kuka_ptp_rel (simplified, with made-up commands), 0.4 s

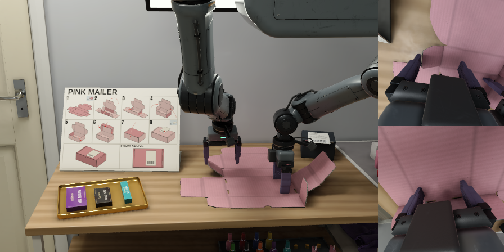R joints 27 5 -48 47 -43 -55 -7, 438 -68 15, 0 0 -100, 100 -2 0, 93. L joints 16 -4 -18 58 3 -59 14, 542 114 58, 26 -3 -97, -2 -100 2, 94. Torso joints 741. Base. Camera -871 299 655, 95 -5 -32, -5 -100 0

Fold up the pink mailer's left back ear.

R: PTP_REL {A1 0.06, A2 -0.14, A3 -0.03, A4 -0.16, A5 0.09, A6 0.05, A7 -0.05}
R: GRIP(93.6)
L: PTP_REL {A1 -1.56, A2 -0.74, A3 14.77, A4 1.18, A5 -12.48, A6 1.55, A7 -2.08}
L: GRIP(93.5)
